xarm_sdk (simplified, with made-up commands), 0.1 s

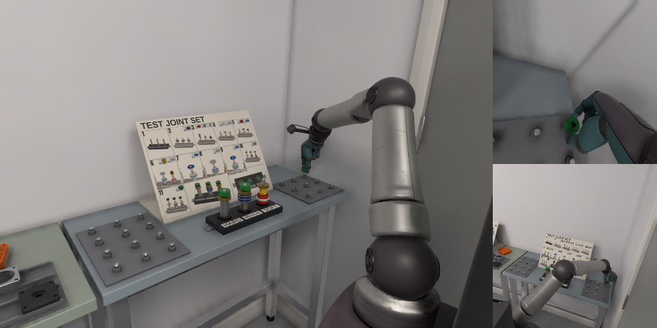R 527 -482 34, 0 1 -100, 69 -73 0, 14, tips 15 26 124, 16 66 125, 7 44 68, -10 40 60, -21 39 54. Base. Camera -28 547 428, 61 -73 -32, -76 -64 3
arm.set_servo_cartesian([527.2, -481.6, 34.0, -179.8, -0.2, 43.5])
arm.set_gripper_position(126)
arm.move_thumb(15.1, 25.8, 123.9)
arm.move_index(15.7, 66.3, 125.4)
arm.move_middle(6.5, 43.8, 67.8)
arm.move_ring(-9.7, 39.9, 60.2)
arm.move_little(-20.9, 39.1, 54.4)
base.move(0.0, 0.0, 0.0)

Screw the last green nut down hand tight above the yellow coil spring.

arm.set_servo_cartesian([526.5, -469.6, 84.8, -179.7, -0.2, 47.0])
arm.set_gripper_position(1)
arm.move_thumb(16.1, 36.7, 121.2)
arm.move_index(16.7, 55.0, 122.4)
arm.move_middle(6.5, 43.8, 65.2)
arm.move_ring(-9.8, 40.4, 57.6)
arm.move_little(-20.6, 39.0, 53.2)
base.move(-0.1, -0.1, 0.0)
